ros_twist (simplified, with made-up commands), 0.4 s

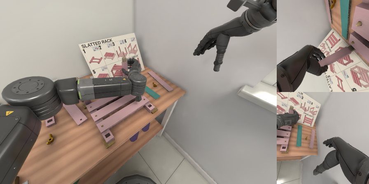R 467 -328 1088, 0 0 -100, 100 0 0, 96, tips 15 -12 123, 21 106 124, 4 106 125, -13 107 122, -28 104 102. L 675 -40 941, 78 59 -20, -60 80 2, 25, tips 16 -29 124, 22 -68 125, 4 -69 125, -13 -69 122, -27 -65 109. Base. Camera 164 -17 1263, 69 -14 -71, -17 -99 3

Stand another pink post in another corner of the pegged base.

right_twist: {linear: {x: -0.001, y: 0.000, z: 0.000}, angular: {x: 0.00, y: 0.00, z: 0.00}}
right_gripper: {position: 0.096}
right_thumb: {thumb_x: 0.000, thumb_y: 0.000, thumb_z: 0.000}
right_index: {index_x: 0.000, index_y: 0.000, index_z: 0.000}
right_middle: {middle_x: 0.000, middle_y: 0.000, middle_z: 0.000}
right_ring: {ring_x: 0.000, ring_y: 0.000, ring_z: 0.000}
right_little: {little_x: 0.000, little_y: 0.000, little_z: 0.000}
left_twist: {linear: {x: 0.000, y: 0.001, z: -0.015}, angular: {x: 0.01, y: 0.01, z: 0.00}}
left_gripper: {position: 0.010}
left_thumb: {thumb_x: 0.000, thumb_y: -0.009, thumb_z: -0.004}
left_index: {index_x: -0.002, index_y: 0.004, index_z: -0.001}
left_middle: {middle_x: 0.000, middle_y: 0.000, middle_z: 0.000}
left_ring: {ring_x: 0.000, ring_y: 0.000, ring_z: 0.000}
left_little: {little_x: 0.000, little_y: 0.000, little_z: 0.000}
cmd_vel: {linear: {x: 0.000, y: 0.000}, angular: {z: 0.000}}
